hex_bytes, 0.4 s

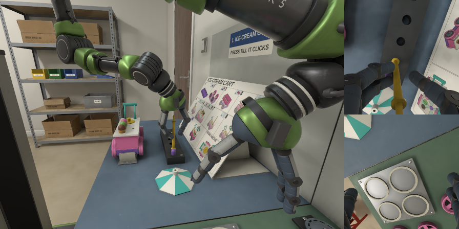R 118 194 222, -17 98 2, 97 18 -17, 126, tips 0 -75 146, 12 74 147, -12 74 147. L 13 224 519, 9 100 4, 93 -10 34, 20, tips 0 19 145, 12 -18 146, -12 -19 146. Base. Camera 313, 0 29 96, 100 -1 0

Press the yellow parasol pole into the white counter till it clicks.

8008008008008008000008008008008008008008008008007FC7FA83E800800800D62800800800800800800800800800800800800
